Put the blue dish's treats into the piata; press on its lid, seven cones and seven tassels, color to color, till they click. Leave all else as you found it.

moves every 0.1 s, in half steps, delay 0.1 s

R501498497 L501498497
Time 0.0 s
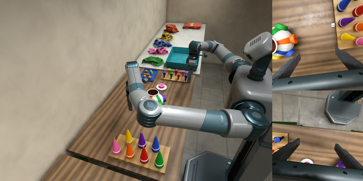C536 R603686543500600500462500408128e665644593 L492681466500600500462500407128e511625383

B502496501
B506485502
B511471504
B515459506
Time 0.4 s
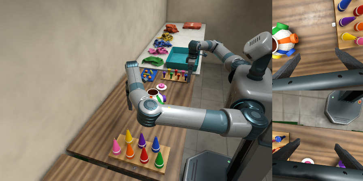C536 R602685548500600501462501407128e664644600 L491681470500600501463501407128e512625389

B519451508
B521447508
B520449508
B518455507
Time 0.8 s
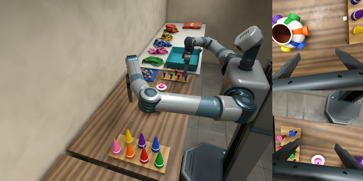C536 R600686570500600500464500407128e662644618 L491681489500600500465500406128e513625405

B514464506
B509476504
B504489502
hold
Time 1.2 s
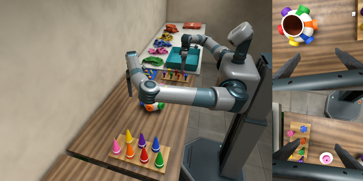C536 R598686584500600499466500406128e658644636 L490681502500600499466499406128e513625419

hold
hold
hold
hold
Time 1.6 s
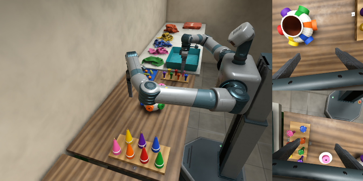C536 R598686583500600500466500406128e658644636 L490681501500600500466500406128e513625420

hold
hold
hold
R482502515500510500460 L492498496503506509460
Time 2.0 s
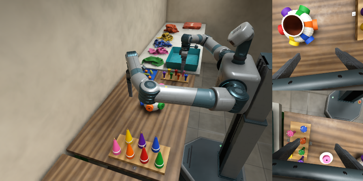C536 R598686584500600500466500406128e658644637 L490681501500600500466500406128e513625420

R461510538500520500460 L480498497507514519460
R431518568500536500460 L466496495509524531460
R408524590500548500460 L455494493513532540474
R392528604503556501460 L446492492516540549500
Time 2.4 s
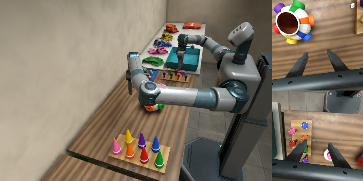C536 R588689593501600499451499413049e656647636 L485681501486599505456498410062e513625415

R386530611503558501500 L441490490518548555500
R386532613503560501500 L440488488518554559500
R385532615503560501500e431516492 L440484488517558564500e510522400
R385532615503560501500 L444480487515562569500
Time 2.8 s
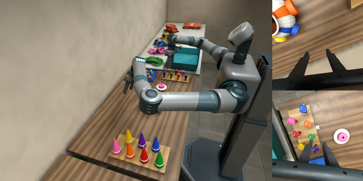C536 R569694612501600498425500434036e647650635 L475680500458588523434488426062e514627400

R383530616503560503500 L449476483514564572500
R384530613505560502500 L456472478511566575500
R386530613505560502500 L462468473508566580500
R390536607504556500500 L470468466502568585500
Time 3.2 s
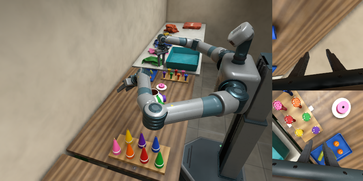C536 R550700631501600499407500463036e632652632 L466676497439564547422460452062e519634380

R398542600503552501500 L481466460497568589500
R420544579503542503500 L491464454489566592500
R446540554505530502500 L500466449484566595500
R471528530 L511468443477564598500
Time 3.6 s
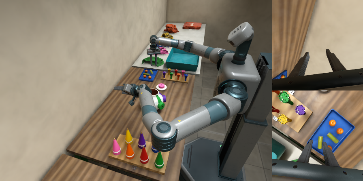C536 R536706644501600498401500486036e620653628 L463671491436537567435427479062e525641365

L519472437470564603500
L528476432464564605500
L532484426458564605500
L539492421452564607500
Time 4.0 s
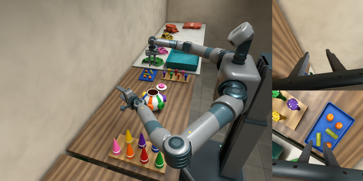C536 R534709646500600500400500491036e616654626 L467666479451515586494401514062e539644346

L543498416448564607500
L547508410445566604500
L548514405440566601500
L548524399437568594500
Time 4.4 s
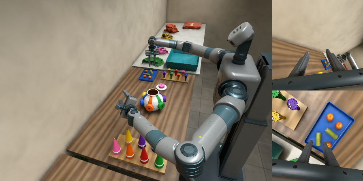C536 R534709646500600501400500491036e616654626 L474667465475521594558425532062e547641338

L546530395433568589500
L545534391430570582500
L540536389428570576500
L537536388424570567500
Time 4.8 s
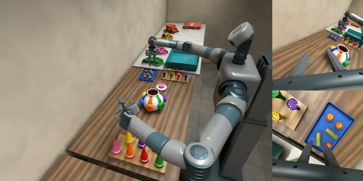C536 R534709646500600501400500491036e616654626 L480672450492545589592469524062e550638335

L533534387424568558500
L528532387423566550500
L523528389422564542500
L520524392421560534500
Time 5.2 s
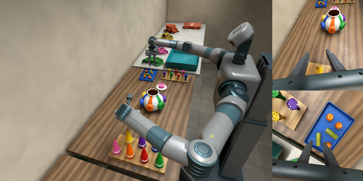C536 R534709646500600501400500491036e616654626 L486679428502581559599508486062e551632335

L518520399422556527500
L514514407429550520500e471462532
L512510419435544514500
L511506432446534509500
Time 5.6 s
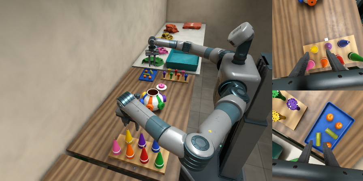C536 R534709646500600501400500491036e616654626 L488682412502598521588508454062e547626338

L508502448455526506500
L506500466472516504500
hold
L502498495494504500500
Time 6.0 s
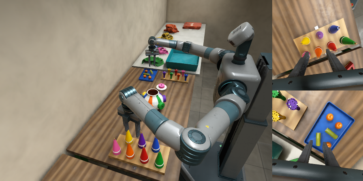C536 R534709646500600501400500491036e616654626 L489683405500600501582501443062e545624341

L502498499
hold
hold
hold
hold
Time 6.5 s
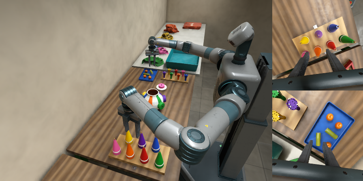C536 R534709646500600501400500491036e616654626 L489683405500600500582500442062e545624341

R504496499 L504498500
hold
L504498500
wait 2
R501512502500494500500
R499530503498488501500
R497552503498482501500
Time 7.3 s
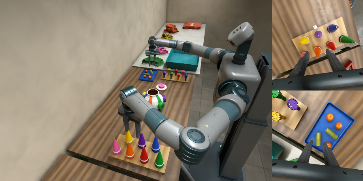C536 R534710647500600500401500489036e616654626 L489683405500600500582500442062e545624341

R495566504500480500500
R497572503500484500500
R499568503500490500500
R503558501
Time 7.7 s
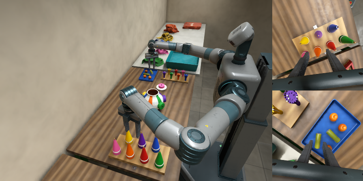C536 R533720647500600500402500479036e615659625 L489683405500600500582500442062e545624341

R504548500500498500497
R502534499
R502524499500500500497
hold
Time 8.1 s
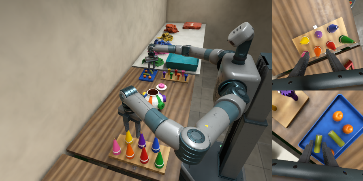C536 R533728647500600500402500478030e615662624 L489683405500600500582500442062e545624341

R502504499501500502497
hold
R502498499501500502497
R502498499500500500500
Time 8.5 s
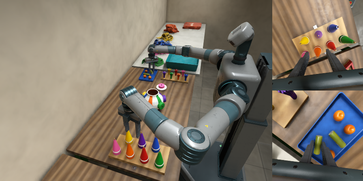C536 R533730647500600500402500478024e615662624 L489683405500600500582500442062e545624341

R502498499500500500497
hold
R502496499
R502484499
R503468497
R501432485
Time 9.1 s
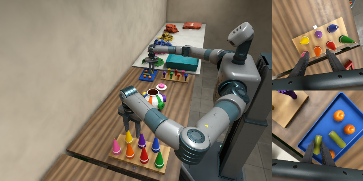C536 R533729647500600500402500478023e615662624 L489683405500600500582500442062e545624341

R500400466
R498392430
R497404394
R496428363
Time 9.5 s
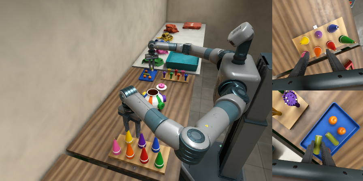C536 R532714641500600500402500478023e616656626 L489683405500600500582500442062e545624341

R493446345 L502498499
R492458336e470488488
R491462333e462480484
R493462332e455462483
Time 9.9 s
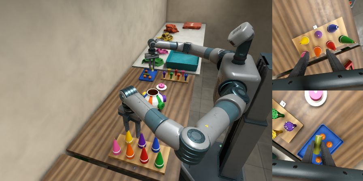C536 R531705616499600501402500478023e613654625 L489683405500600500582500442062e545624341

R495462331e446464475
R495464331e438454470
R495464331e430460462
R493464332e423460454
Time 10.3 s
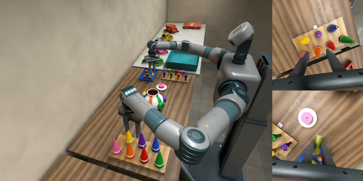C536 R529699588499600501402500478023e605647621 L489683405500600500582500442062e545624341

R493462332e418452447
R493462332e415456438
R494464334
R494466336
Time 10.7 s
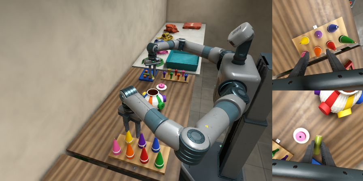C536 R528693561500600501402500478023e591640611 L489683405500600500582500442062e545624341

R495470342e415454416
R495476348e421452414
R494482359
R496490369
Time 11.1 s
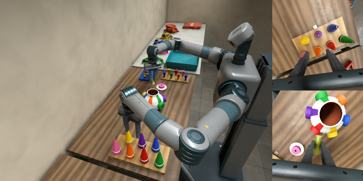C536 R526689534500600501402500478023e578633597 L489683405500600500582500442062e545624341

R497496382
R499500404
R499502428
R499500458
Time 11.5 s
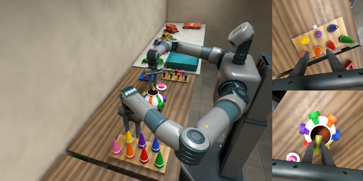C536 R525688516500600500402500478023e570632586 L489683405500600500582500442062e545624341

R501500480
hold
hold
hold
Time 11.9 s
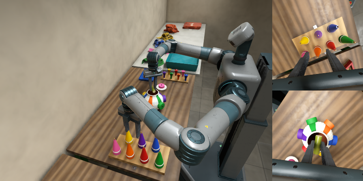C536 R525688512500600500402500478023e568632584 L489683405500600500582500442062e545624341

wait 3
R503498503
hold
R503498503
hold
hold
R503506501
R503518503
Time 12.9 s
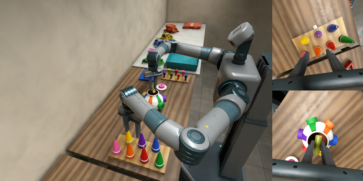C536 R525688512500600500402500478023e569632584 L489683405500600500582500442062e545624341

R503540503
R503562503
R503580501
R504588500
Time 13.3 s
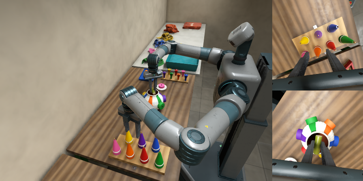C536 R525696512500600500402500478023e569638585 L489683405500600500582500442062e545624341

R504592500500500500500
R504594500
R503590501
R503584501
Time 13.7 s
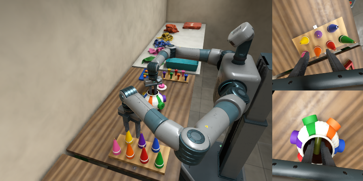C536 R525711512500600500402500478023e569647585 L489683405500600500582500442062e545624341

R503570501
R503552501
R502532499
R502516499500500500507
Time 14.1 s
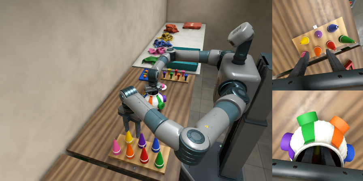C536 R525723512500600500402500478023e569653585 L489683405500600500582500442062e545624341

hold
hold
hold
hold
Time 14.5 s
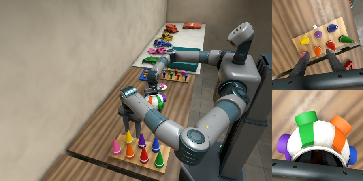C536 R525724512500600500402500478030e569654584 L489683405500600500582500442062e545624341

hold
R503478501
R503454501
R503420501
R503394501
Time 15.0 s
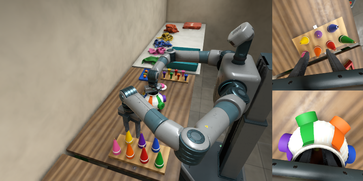C536 R525720512500600500402500478030e569650585 L489683405500600500582500442062e545624341

R503378501
R503372503
R502374512500506500500
R502384527500514500506
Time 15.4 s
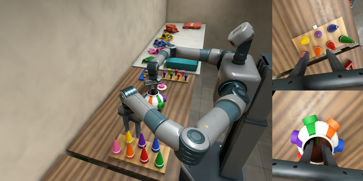C536 R525704512500600500402500478030e569642585 L489683405500600500582500442062e545624341

R499416566500534500500e527450537
R497454606500552500500e545472562
R497488640500570500500e560490580
R496510655500578500500
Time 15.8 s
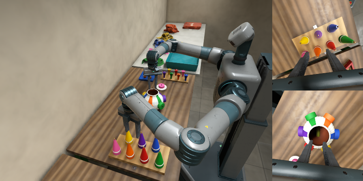C536 R524688521500600500400500494036e572632590 L489683405500600500582500442062e545624341

R495522660500582500500
R496524662500582500500
R496526662500582500500
R496524662502582499500
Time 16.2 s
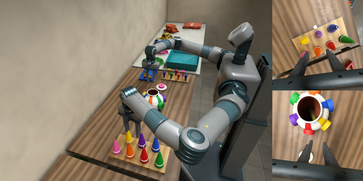C536 R523691546500600499408500538036e584634605 L489683405500600500582500442062e545624341

R496526662502582499500
R496526662503582501500
R497526663503582501500
R497526663501582502500
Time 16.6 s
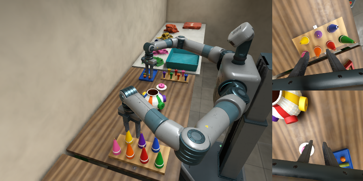C536 R522696576501600500440501580036e598637617 L489683405500600500582500442062e545624341

R494524662501582502500
R494526662501582502500
R494526662502582499500e519508512
R496526662502580499500e507506506
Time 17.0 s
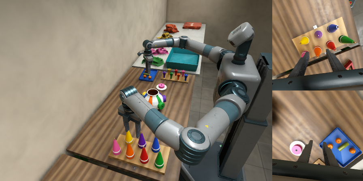C536 R520700603500600499483501599036e604640621 L489683405500600500582500442062e545624341

R496528655503578501500e496506500
R497530646503574501500
R497532618503560501500
R497530584503544501500
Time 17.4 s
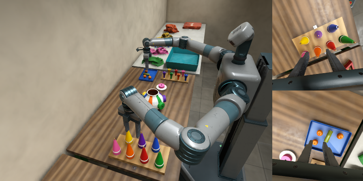C536 R520705626500600499523501597036e605640621 L489683405500600500582500442062e545624341

R498520548503524501500
R499510522
hold
hold
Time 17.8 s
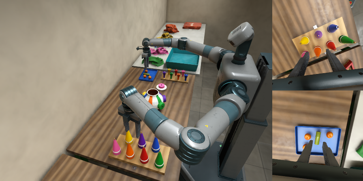C536 R519709637500600500541500591036e603642620 L489683405500600500582500442062e545624341

hold
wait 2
R501498497
R500498496
hold
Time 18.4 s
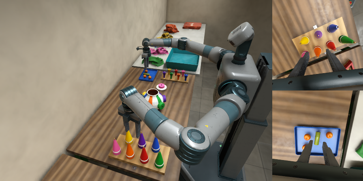C536 R519709637500600500541500591036e603642620 L489683405500600500582500442062e545624341

hold
hold
hold
R502518499
R502540499
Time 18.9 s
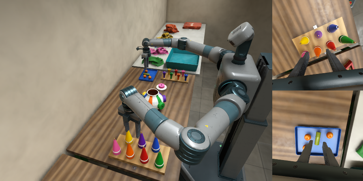C536 R519709637500600500541500591036e603642620 L489683405500600500582500442062e545624341

R502568499
R502582499
R502584499
R502574499500502500497
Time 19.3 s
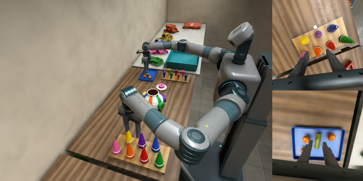C536 R519722637500600500541500591036e602649619 L489683405500600500582500442062e545624341

R502552499
R502532499501500502497
R502516499501500502500
R503506501500500500497
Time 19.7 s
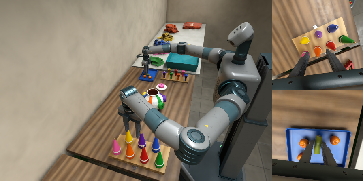C536 R518729637500600500542500591030e602652618 L489683405500600500582500442062e545624341

R503500501500500500500
R502498499500500500497
hold
R504498499500500500497
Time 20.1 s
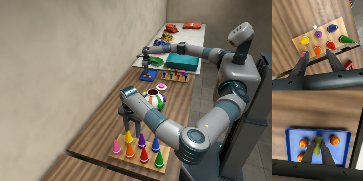C536 R518730637500600500542500591023e601652618 L489683405500600500582500442062e545624341

hold
R502496499
R502486499
R501470497
R503436490
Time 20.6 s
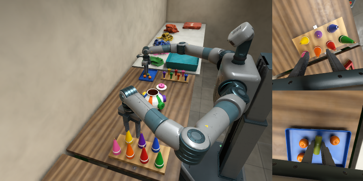C536 R518729637500600500542500591023e601652618 L489683405500600500582500442062e545624341

R504406475
R506396440
R507404405
R510424377
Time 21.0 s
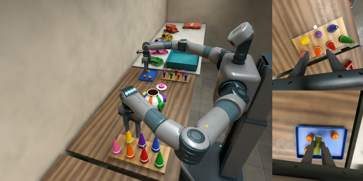C536 R519713629500600500541500591023e604645621 L489683405500600500582500442062e545624341

R510442360
R510454349
R511460346
R510462345e470482483
